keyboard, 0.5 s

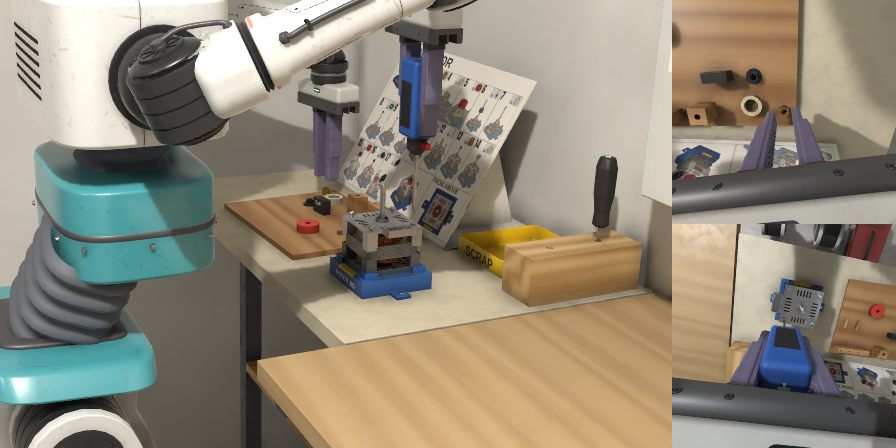R 122 332 1460, 0 100 0, -45 0 89, 42. L -5 521 1880, 0 100 0, -57 0 82, 23. Base. Camera 575, 1 31 95, 100 -2 0

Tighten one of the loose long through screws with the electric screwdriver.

R> a11 s4 x14
